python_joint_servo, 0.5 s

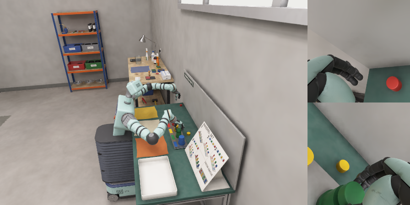R joints 68 78 -34 124 94 -101 90, 543 -253 89, 1 -1 -100, 100 0 1, 32, tips 13 15 104, 18 60 105, 4 59 105. L joints 94 70 -65 85 93 -110 116, 667 351 94, 0 0 -100, -70 -72 0, 48, tips 13 -9 105, 17 -70 105, 4 -70 105. Torso joints 124. Base. Camera 189 -1733 1131, 8 89 -45, 99 -12 -4
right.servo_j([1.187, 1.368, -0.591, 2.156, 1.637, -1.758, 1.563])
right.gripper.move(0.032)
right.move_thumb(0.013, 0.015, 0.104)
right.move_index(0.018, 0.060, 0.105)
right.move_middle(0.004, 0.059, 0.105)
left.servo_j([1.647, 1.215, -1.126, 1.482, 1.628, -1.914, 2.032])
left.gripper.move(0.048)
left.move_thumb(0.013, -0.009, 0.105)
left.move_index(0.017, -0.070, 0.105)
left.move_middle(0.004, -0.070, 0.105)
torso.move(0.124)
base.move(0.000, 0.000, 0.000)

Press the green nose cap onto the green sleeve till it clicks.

right.servo_j([1.171, 1.362, -0.596, 2.159, 1.613, -1.746, 1.563])
right.gripper.move(0.017)
right.move_thumb(0.016, 0.044, 0.095)
right.move_index(0.017, 0.040, 0.099)
right.move_middle(0.004, 0.049, 0.102)
left.servo_j([1.647, 1.214, -1.126, 1.481, 1.627, -1.913, 2.031])
